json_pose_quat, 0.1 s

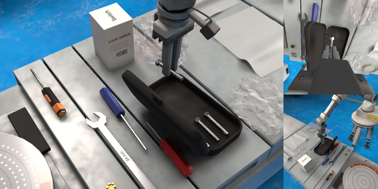R 611 -197 211, 3 1 -100, 13 -99 0, 11. Camera 199 161 739, 55 -37 -75, -58 -82 -2
{"arm": {"position": [0.611, -0.197, 0.211], "rotation": [0.002, -0.998, -0.063, -0.015], "gripper": 0.011}}

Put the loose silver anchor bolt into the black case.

{"arm": {"position": [0.604, -0.222, 0.161], "rotation": [-0.002, -0.999, -0.042, -0.017], "gripper": 0.000}}
